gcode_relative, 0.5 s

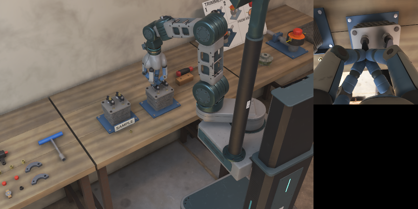R 428 245 978, 0 0 -100, -71 -70 0, 6, tips 0 -12 158, 12 0 157, 0 13 157, -13 0 157. Base. Camera -764 876 2018, 66 -35 -66, -49 -87 -2

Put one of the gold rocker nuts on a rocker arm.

G91 G1 X0.0 Y0.3 Z1.1 A0.1 B-0.1 C-1.7 S8.7
M100 (thumb) 0.0 -6.3 1.8
M100 (index) 9.9 -1.0 4.0
M100 (middle) 0.0 8.6 3.0
M100 (ring) -9.8 -1.0 3.7
